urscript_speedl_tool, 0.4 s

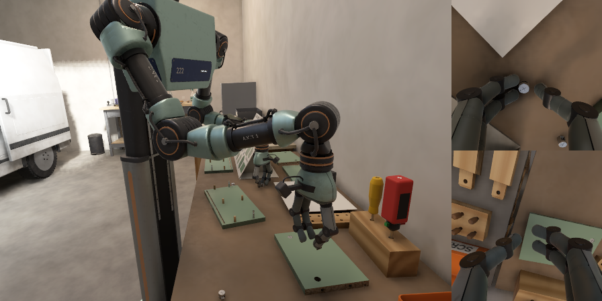R 162 311 468, 0 100 0, -39 0 92, 13, tips 0 -16 146, 12 15 147, -12 14 146. L 142 440 1090, 0 100 0, -68 0 -74, 19, tips 0 19 145, 12 -18 146, -12 -18 146. Base. Camera 458, -1 25 97, 100 4 0

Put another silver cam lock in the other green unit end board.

speedl(in_tool([0.000, 0.000, 0.000, 0.00, 0.00, 0.00]), a=5) # right
rq_move(228) # right
set_thumb([0.000, 0.000, 0.000]) # right
set_index([0.000, 0.000, 0.000]) # right
set_middle([0.000, 0.000, 0.000]) # right
speedl(in_tool([0.000, 0.000, 0.004, 0.00, 0.00, 0.00]), a=5) # left
rq_move(213) # left
set_thumb([0.000, 0.003, 0.002]) # left
set_index([0.000, 0.000, 0.000]) # left
set_middle([0.000, -0.002, 0.002]) # left
set_base([0.000, 0.000, 0.000])
